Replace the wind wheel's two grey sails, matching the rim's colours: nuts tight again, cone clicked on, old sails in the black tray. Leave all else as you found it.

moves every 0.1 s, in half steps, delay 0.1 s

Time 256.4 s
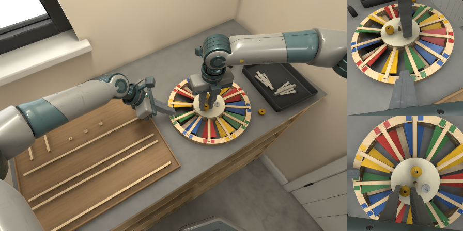C558 R525657356500600500597500526023e609583343 L494661353560579515524500403000e408578277

R499498498500504500500
R499498498500540500500
R499498498500586500500
R499498498500620500500
R500498500500634500500e494496501
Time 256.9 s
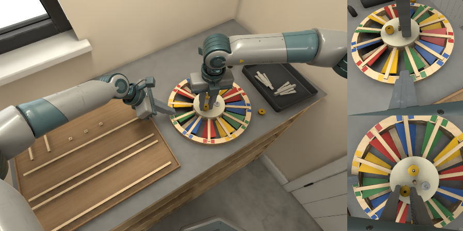C558 R525657356500600500600500505023e609584343 L494661353560579515524500403000e408578277

R500498500500638500500
R500498500500640500500
R499498498500642500500
R499498498500642500500e496494500
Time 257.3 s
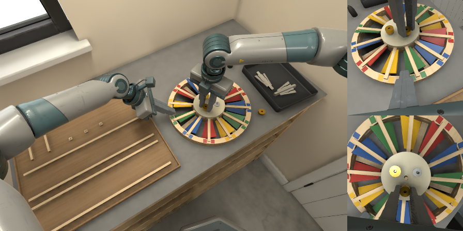C558 R524657356500600500563500422023e608583343 L494661353560579515524500403000e408578277

R499498498500640500500
R499498498500640500500
R499498498501640502500
R499498498501640502500
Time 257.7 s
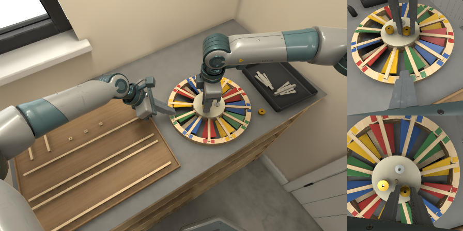C558 R524657356500600500493500400023e608582343 L494661353560579515524500403000e408578277

R499498498500640500500
R499498498500640500500
R499498498500640500500e494494501
R499498498500640500500
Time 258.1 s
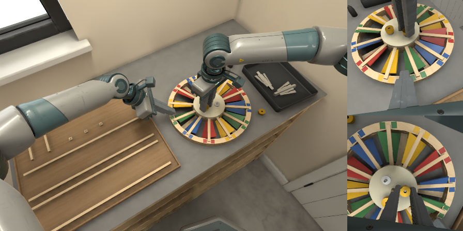C558 R524657356500600500420500440023e608582343 L494661353560579515524500403000e408578277

R499498498500642500500
R499498498500642500500
R499498498500640500500
R499498498500640500500e496492500
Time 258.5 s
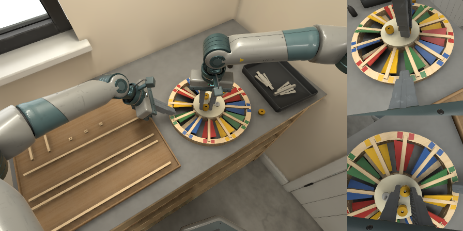C558 R525657356500600500402500522023e608580343 L494661353560579515524500403000e408578277

R499498498500640500500
R499498498500638500500
R499498498500602500500
R499498498500556500500
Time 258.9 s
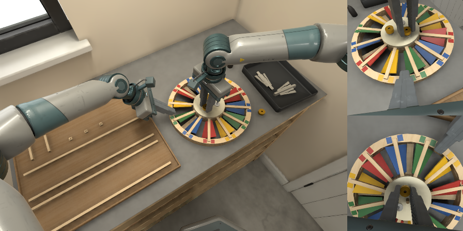C558 R525658356500600500452500588023e608579343 L494661353560579515524500403000e408578277

hold
hold
hold
hold
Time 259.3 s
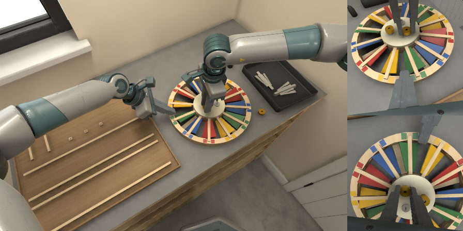C558 R525658356500600500475500597023e608579343 L494661353560579515524500403000e408578277

R499498498500498500510
R499498498500498500509
hold
hold
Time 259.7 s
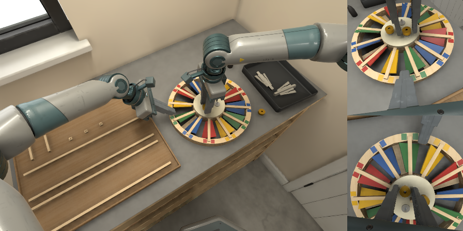C558 R524657356500600500474500597032e608579343 L494661353560579515524500403000e408578277

R502498499
R502490499
R502486499500482500500
R502488499500440500500
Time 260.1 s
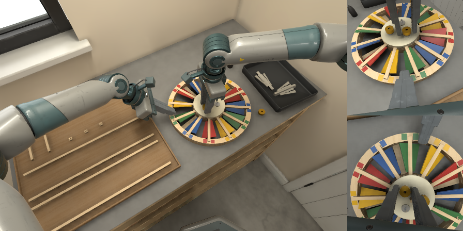C558 R524657356500600500474500597032e608578343 L494661353560579515524500403000e408578277

R502494499500396500500
R502498499502370499500
R501498497502362499500e498506501
R501498497500360500500
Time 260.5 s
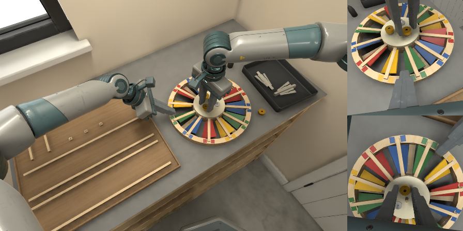C558 R524656356500600500423500564032e608579343 L494661353560579515524500403000e408578277

R501498497500360500500
R501500497500360500500
R502500499500360500500
R500498500500360500500e494502501
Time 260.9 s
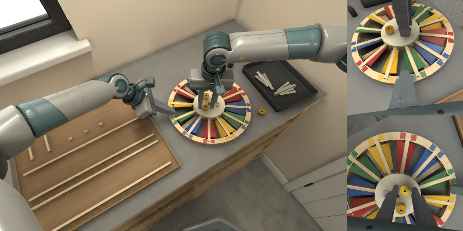C558 R524656356500600500400500495032e608580343 L494661353560579515524500403000e408578277

R500498500500360500500
R499498498500360500500
R501498497500360500500
R502498499500360500500
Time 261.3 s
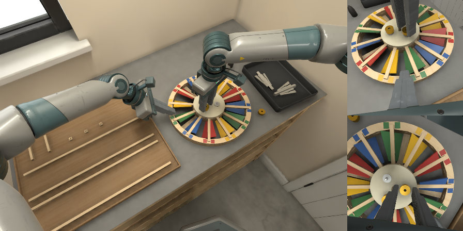C558 R524656356500600500438500421032e608580343 L494661353560579515524500403000e408578277

R502498499500360500500
R502500499500358500500
R501500497500358500500e494504501
R501500497500360500500
